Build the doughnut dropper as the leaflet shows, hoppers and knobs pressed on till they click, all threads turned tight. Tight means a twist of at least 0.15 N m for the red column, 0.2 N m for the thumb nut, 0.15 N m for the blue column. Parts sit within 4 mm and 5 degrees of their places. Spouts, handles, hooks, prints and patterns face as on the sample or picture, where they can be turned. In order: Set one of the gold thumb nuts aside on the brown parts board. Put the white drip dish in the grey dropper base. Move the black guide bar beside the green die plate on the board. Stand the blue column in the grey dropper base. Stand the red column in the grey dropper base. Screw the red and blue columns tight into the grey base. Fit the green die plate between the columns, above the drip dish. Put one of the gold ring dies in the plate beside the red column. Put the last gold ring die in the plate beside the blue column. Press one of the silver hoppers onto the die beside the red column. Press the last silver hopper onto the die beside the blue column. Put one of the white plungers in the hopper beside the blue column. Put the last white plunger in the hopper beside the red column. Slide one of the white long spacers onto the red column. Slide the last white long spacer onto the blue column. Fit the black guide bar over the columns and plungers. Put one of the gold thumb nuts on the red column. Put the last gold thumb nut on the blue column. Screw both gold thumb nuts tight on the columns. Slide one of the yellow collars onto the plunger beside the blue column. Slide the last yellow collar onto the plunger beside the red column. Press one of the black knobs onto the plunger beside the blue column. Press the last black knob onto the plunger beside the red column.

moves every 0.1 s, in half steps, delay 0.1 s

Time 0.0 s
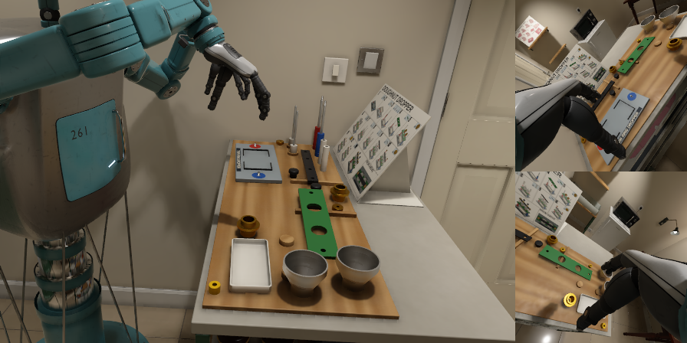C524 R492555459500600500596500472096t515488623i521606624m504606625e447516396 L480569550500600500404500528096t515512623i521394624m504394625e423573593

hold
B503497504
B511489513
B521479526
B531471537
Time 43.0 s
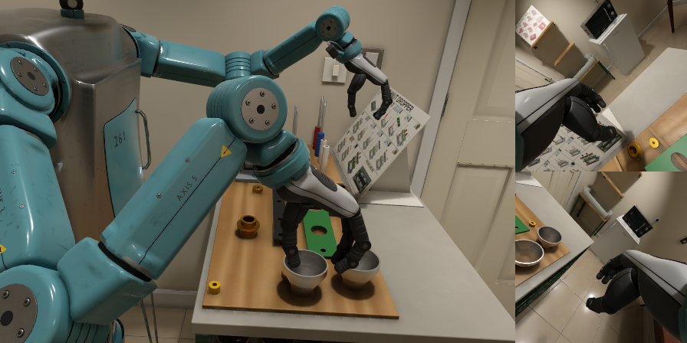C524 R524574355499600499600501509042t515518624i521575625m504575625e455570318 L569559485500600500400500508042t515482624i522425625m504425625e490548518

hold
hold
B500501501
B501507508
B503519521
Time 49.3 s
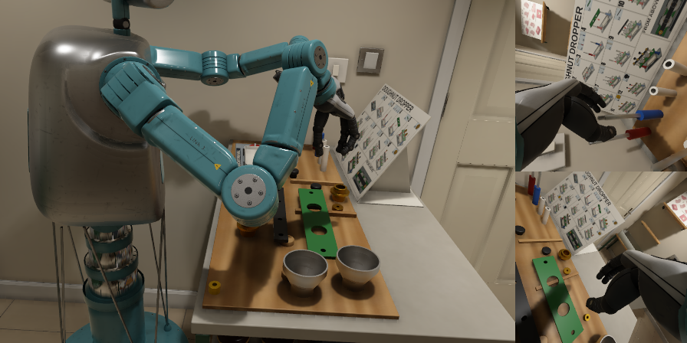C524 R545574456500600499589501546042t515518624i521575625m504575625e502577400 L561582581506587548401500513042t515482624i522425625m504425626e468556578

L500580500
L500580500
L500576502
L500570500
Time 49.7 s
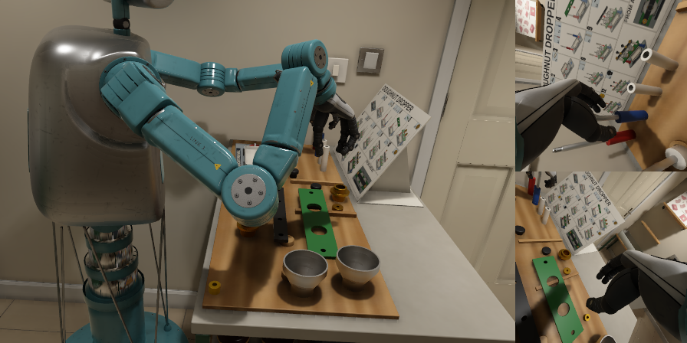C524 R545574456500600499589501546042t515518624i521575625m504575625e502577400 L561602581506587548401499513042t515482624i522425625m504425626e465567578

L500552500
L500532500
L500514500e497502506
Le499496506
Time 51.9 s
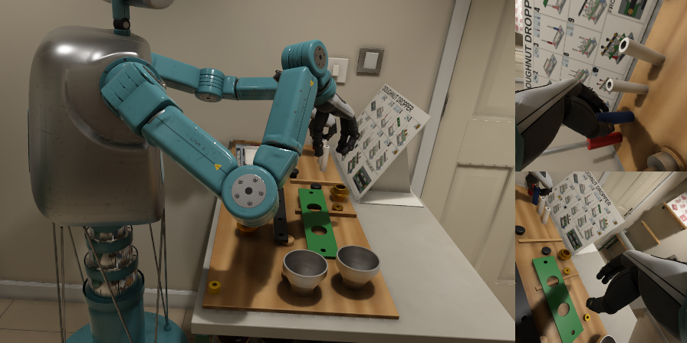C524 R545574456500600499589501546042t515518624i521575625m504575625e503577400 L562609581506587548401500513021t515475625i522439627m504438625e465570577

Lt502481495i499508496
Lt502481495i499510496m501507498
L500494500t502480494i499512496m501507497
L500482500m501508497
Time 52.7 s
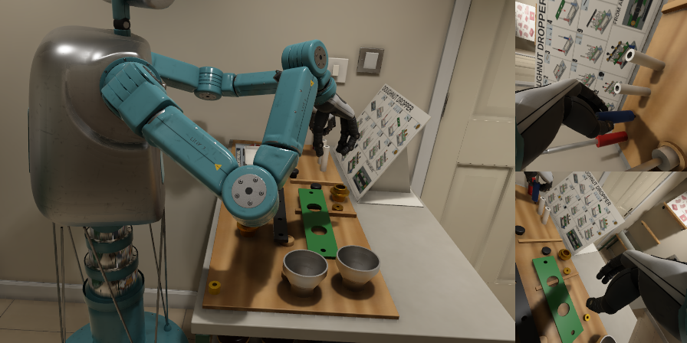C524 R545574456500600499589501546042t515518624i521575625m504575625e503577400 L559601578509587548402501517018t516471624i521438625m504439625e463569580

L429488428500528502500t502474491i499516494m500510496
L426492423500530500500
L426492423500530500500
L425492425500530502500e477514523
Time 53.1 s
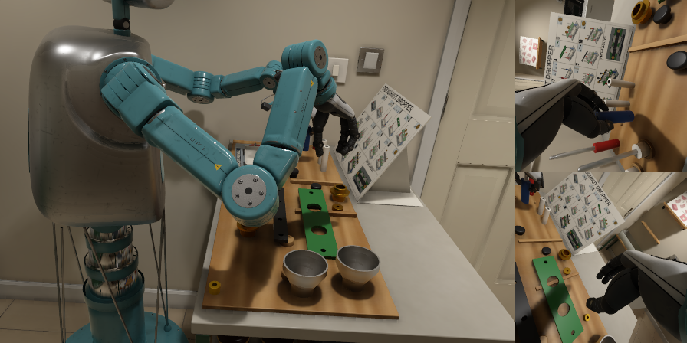C524 R545574456500600499589501546042t515518624i521575625m504575625e503577400 L544598563519587545407501537017t516471624i522439625m504439625e457575588

L425492425500530502500e479510517
L428492424500530502500e485512510
L428492424500530502500e489512505
L426494423500530502500e492510501
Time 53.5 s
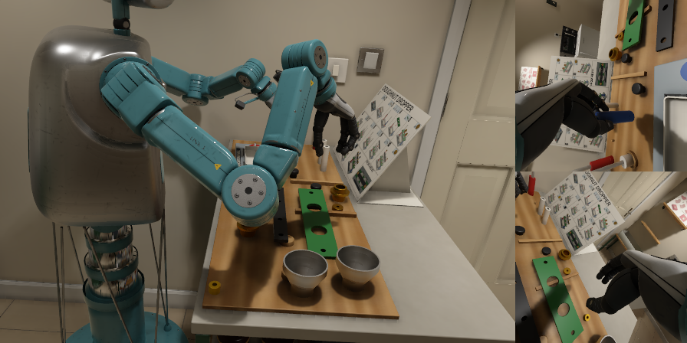C524 R545574456500600499589501546042t515518624i521575625m504575625e502577400 L529596546528587540418500557017t516471624i522439625m504439625e452578592

L428492424498530502500e496508497
L428492424498530502500
L435500431500528502500
L447512444500522500500i498516494m501511495
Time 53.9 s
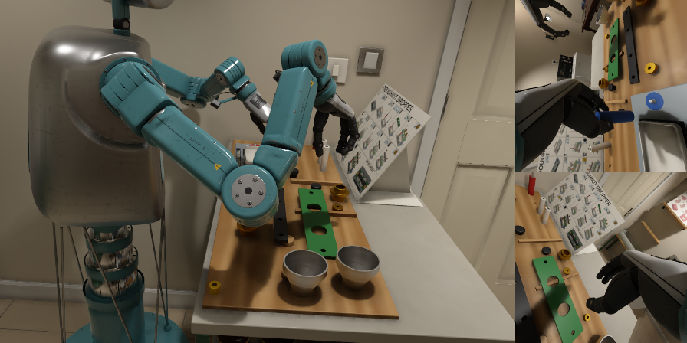C524 R545574456500600499589501546042t515518624i521575625m504575625e503577400 L512595528537587532434500575017t516471624i522439625m504439625e451581591

L465524463500514500500
L482528483
L495522495500502502500
hold
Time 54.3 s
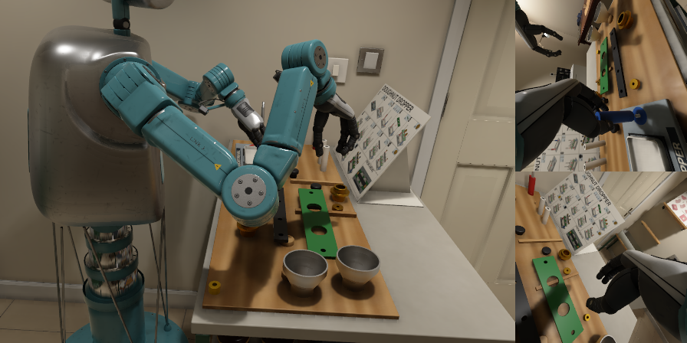C524 R545574456500600499589501546042t515518624i521575625m504575625e503577400 L508600523539587530439500579017t516471624i522438625m504439625e449584590

hold
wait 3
L500502500
L502506500
L502510500502500502500
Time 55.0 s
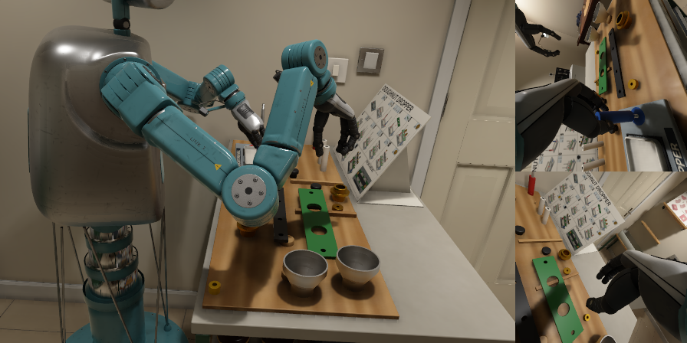C524 R545574456500600499589501546042t515518624i521575625m504575625e503577400 L508600523538588529439500579017t516471624i522438625m504439625e449584590

L500510500
L500508500
L500506500
L500506500
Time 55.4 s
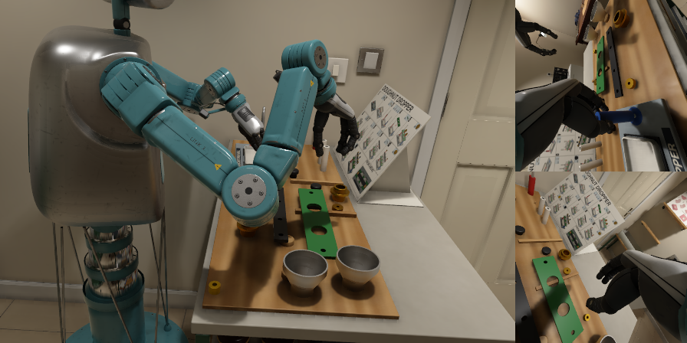C524 R545574456500600499589501546042t515518624i521575625m504575625e503577400 L508603524537588530439499579017t516471624i522438625m504439625e448585590

L500508500
L500508500
L498506500
hold
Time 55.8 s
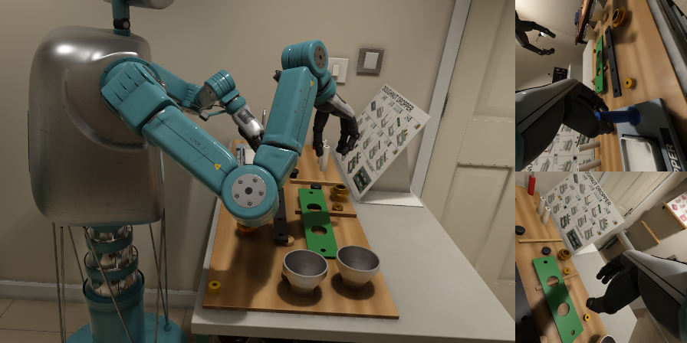C524 R545574456500600499589501546042t515518624i521575625m504575625e503577400 L508604524537588530439499579017t516471624i522438625m504439625e448586590

hold
L497502504500540500500t501476492i498515495
L495502507500580500500t500478492i498513495m501510495
L496502512500594500500t500480494i499512496m501509496
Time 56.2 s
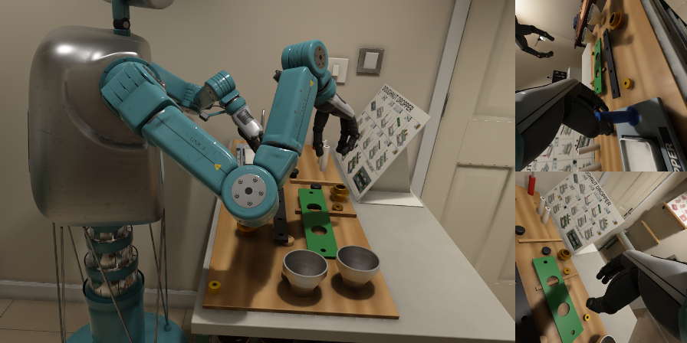C524 R545574456500600499589501546042t515518624i521575625m504575625e503577400 L508605524540588526448498586017t516471624i522439625m504440625e446585592

L498502512500594500500t500481494i500511496
L500500512500592500500t500482495
L502500512500590500500t500483495m500509496
L505500511500592500500i499510497
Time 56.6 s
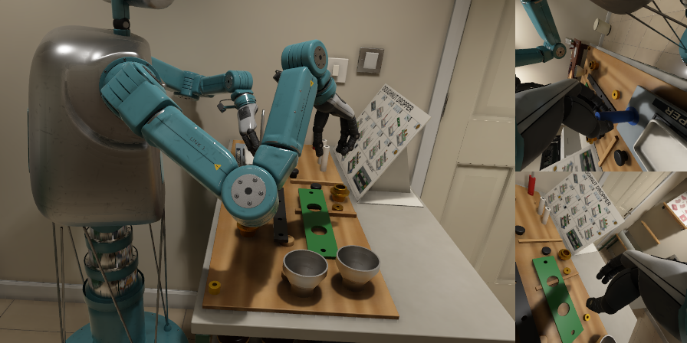C524 R545574456500600499589501546042t515518624i521575625m504575625e502577400 L507605524548588495514498599018t515471624i522438625m504439625e444576601

L507500511500590500500
R500500500 L505498507498560500500t500484495
hold
hold
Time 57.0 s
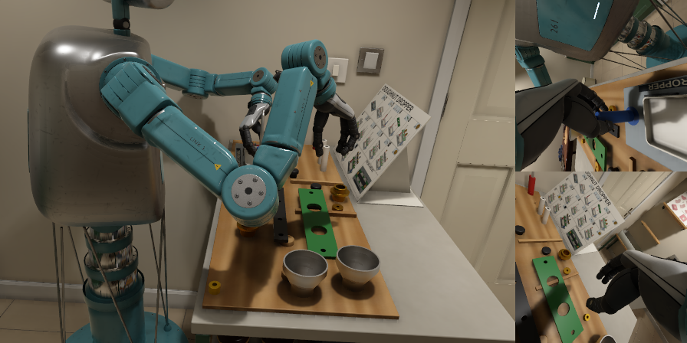C524 R545574456500600499589501546042t515518624i521575625m504575625e502577400 L507605525537587468566499575018t515471624i521438626m503439625e452574595

hold
L502500500t500488497i499508498m501507497
Lt500496499i500503499m500502499
Lt500501500i500499500m500499500
L502500500502498500500t500501500i500499500m500499500
L502500500500494500500t500502500i500498500m500498500
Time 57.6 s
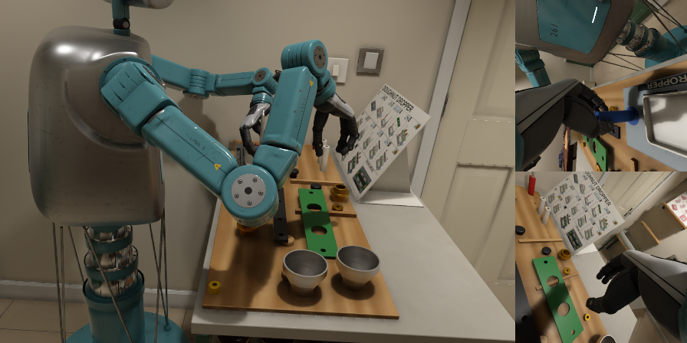C524 R545574456500600499589501546042t515518624i521575625m504575625e502577400 L508605525537587468567499574020t516472624i522436626m503438626e452573595

L500500500500486500500t500503500i500498500m500498500
L498502498500466500500t500506500i500494500m500493500
L497502495500446500500t499510500i500488499m500487499
L497500494500438500500t499508500m501489499
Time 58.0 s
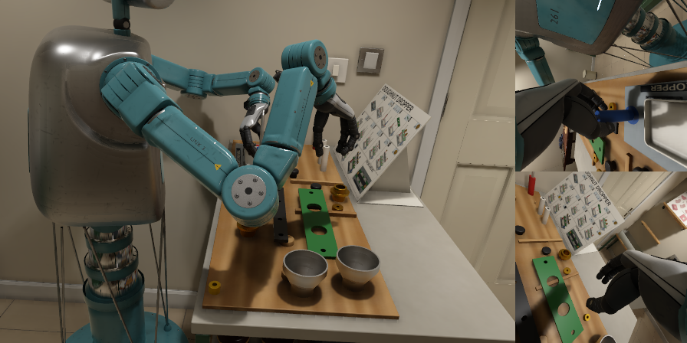C524 R545574456500600499589501546042t515518624i521575625m504575625e502577400 L508605525542588476552498585029t516476625i522432626m503433626e450574597

L497498494498444500500i500494500
L499498496498466500500t500501500
hold
L500502500500498500500
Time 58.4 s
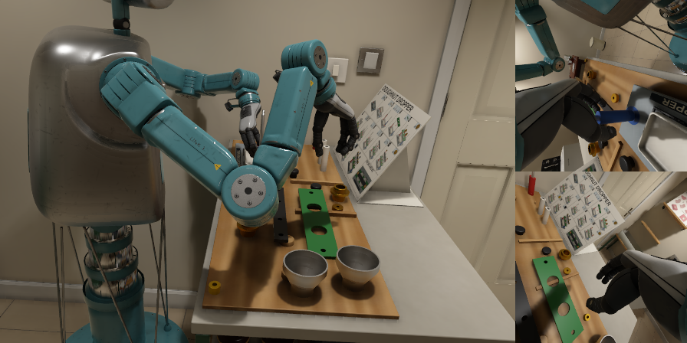C524 R545574456500600499589501546042t515518624i521575625m504575625e502577400 L508604524548587490522499598044t515482625i522424626m504424625e444575601

hold
hold
hold
Le499518490
Le496548473
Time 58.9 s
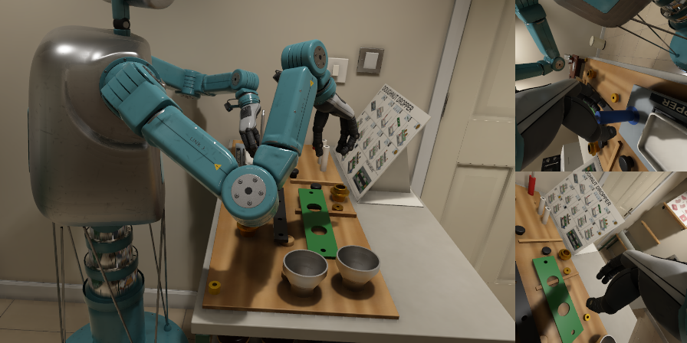C524 R545574456500600499589501546042t515518624i521575625m504575625e502577400 L508605524548587490522499598043t515482625i522424626m504424625e444576601

Le494566459
Le493570449
Le494568439
Le495564433
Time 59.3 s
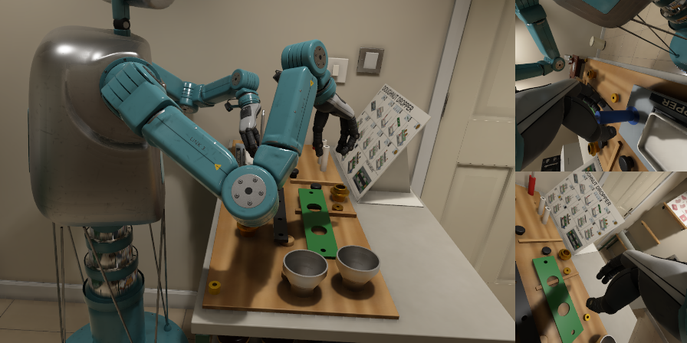C524 R545574456500600499589501546042t515518624i521575625m504575625e503577400 L508605524548587490522499597043t515482625i522424626m504424625e443588593

Le496558427
Le499552419
Le500544413
Le502536411
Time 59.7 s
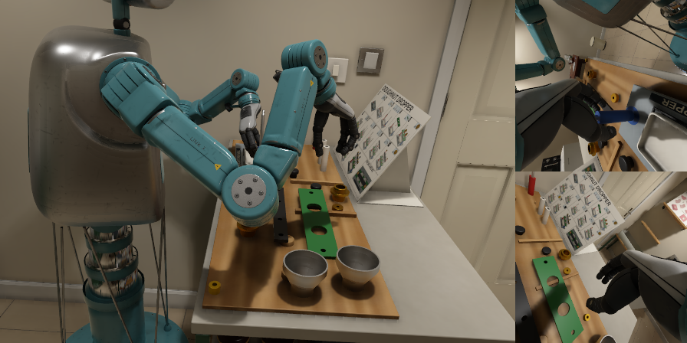C524 R545574456500600499589501546042t515518624i521575625m504575625e503577400 L508605525548587490522499597043t515482625i522424626m504424625e442603573

Le503528407
Le504516426
hold
hold
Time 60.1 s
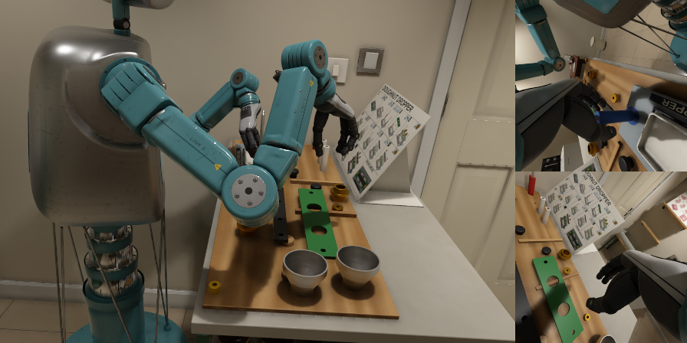C524 R545574456500600499589501546042t515518624i521575625m504575625e503577400 L508605524548587490522499597043t515482625i522424626m504424625e442607560

hold
hold
L492490501i500501500m500501501e500498512
L481478505e500494530
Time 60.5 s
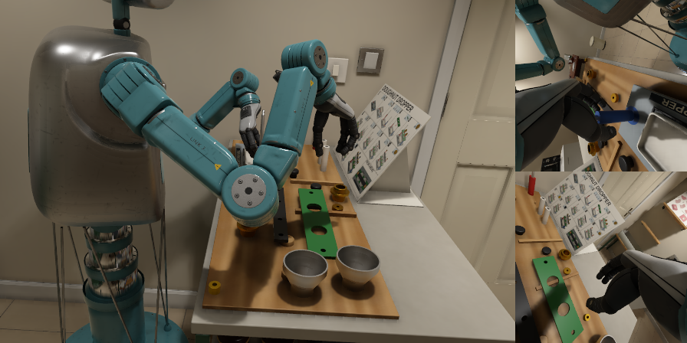C524 R545574456500600499589501546042t515518624i521575625m504575625e503577400 L508605524548587490522499598043t515482625i522424626m504424625e442607559

L464460513e499486554
L453444520500498500500e500476575
L455438532500496502500e503466583
L468440544500490502500e503460581
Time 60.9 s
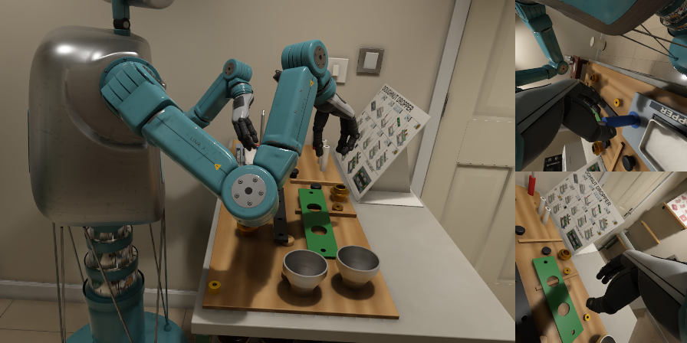C524 R545574456500600499589501546042t515518624i521575625m504575625e502577400 L499595528548587491521498598043t515482625i522425626m504425626e442602574

L487450551500478500500e495460578
L501464551498468500500e488460575
L515472554498464500500e484460571
L526476562500464500500e486464555
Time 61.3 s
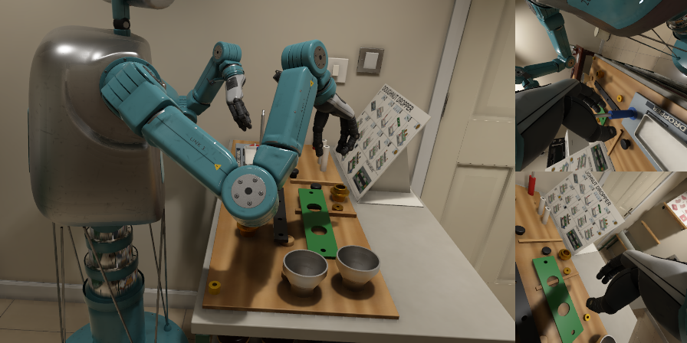C524 R545574456500600499589501546042t515518624i521575625m504575625e502577400 L497586537549587498506499600042t515482625i522425626m504425626e441596587

L535478567500464500500
L539480568500462500500
L541482566500462500500
L544482564500462500500
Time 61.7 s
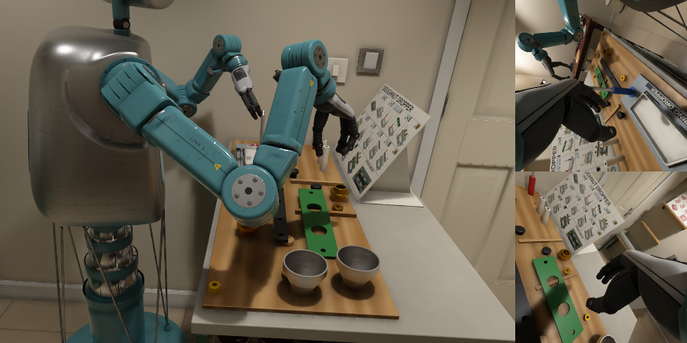C524 R545574456500600499589501546042t515518624i521575625m504575625e503577400 L503581552547588511479499598042t515482625i522425626m504425626e439589595

L546482561500462500500
L548480559500464498500
L553482556500464498500
L555482554500462498500
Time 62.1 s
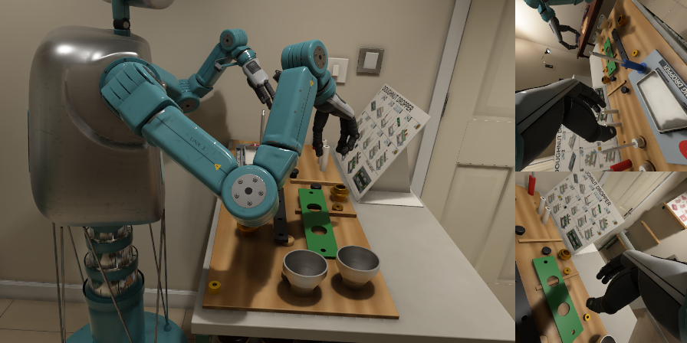C524 R545574456500600499589501546042t515518624i521575625m504575625e503577400 L513577566542588523453499588042t515482625i522425626m504425626e441585598

L560482549500462500500
L562482547500462500500
L565482543502462498500
L569482542502464498500
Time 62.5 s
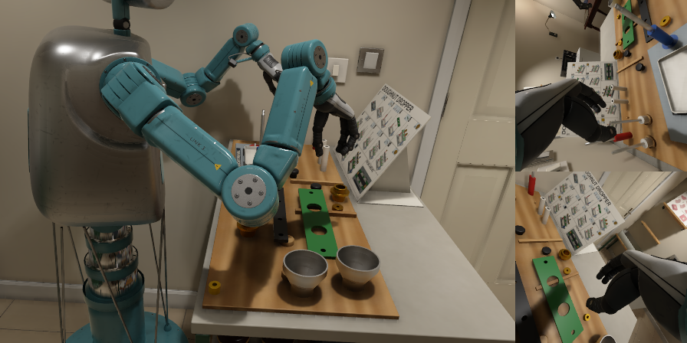C524 R545574456500600499589501546042t515518624i521575625m504575625e503577400 L526573577534588534430499571042t515482625i522425626m504425626e447578597

L571482540500464498500
L574482538500462498500
L574482536502462498500
L576482537500464498500
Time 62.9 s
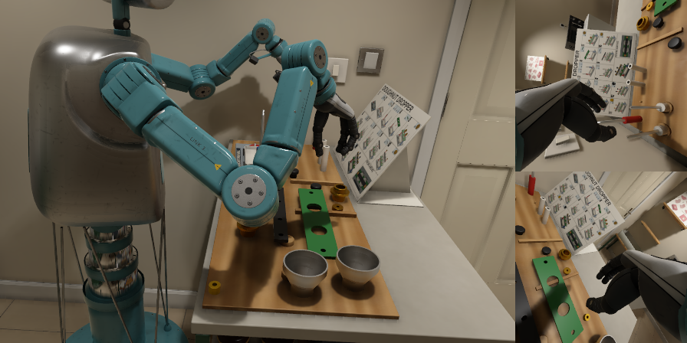C524 R545574456500600499589501546042t515518624i521575625m504575625e503577400 L540569587523588542413499549042t515482625i522425626m504425626e455570593

L576482537500464498500
L574486536500464500500
L561500528502470498500
L544516520502478498500
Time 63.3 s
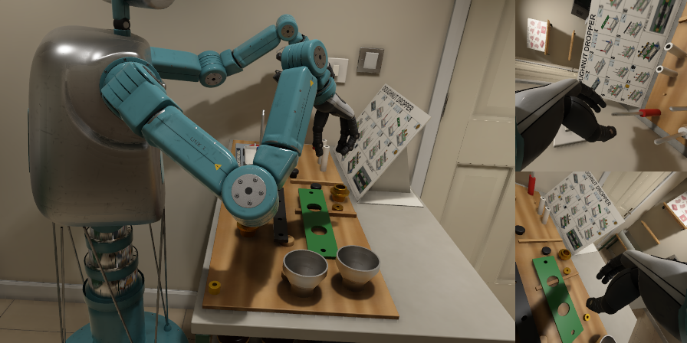C524 R545574456500600499589501546042t515518624i521575625m504575625e503577400 L556566596510588546403499524042t515482625i522425626m504425626e465556583

L525528511502488498500
L510528503
L502520500
hold
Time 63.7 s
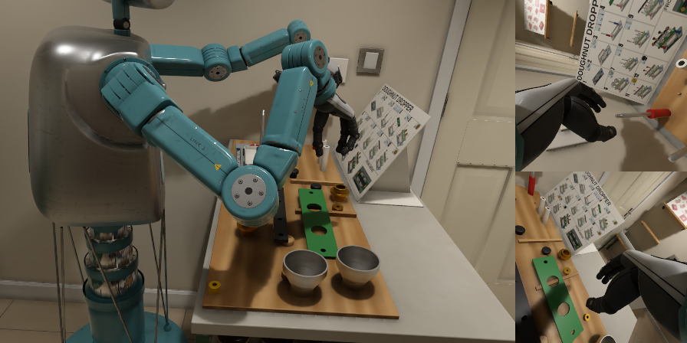C524 R545574456500600499589501546042t515518624i521575625m504575625e503577400 L561570599506587548401499513042t515482625i522425626m504425626e468552578

L500500498
hold
hold
hold
